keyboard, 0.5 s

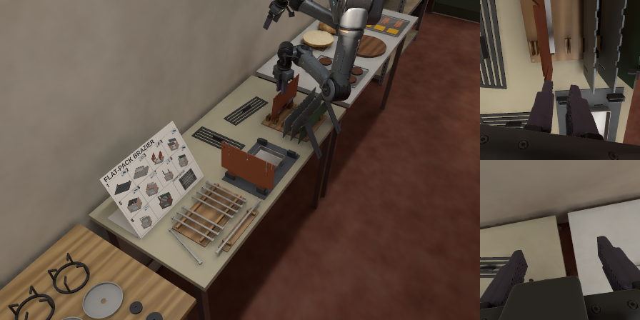R 167 1045 2165, -33 92 22, 56 0 83, 94. L 198 1158 1693, -3 100 0, 66 2 -75, 20. Base. Camera 1389, 0 69 72, 100 0 0

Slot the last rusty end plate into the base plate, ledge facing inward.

L> d36 f7 w88 q14
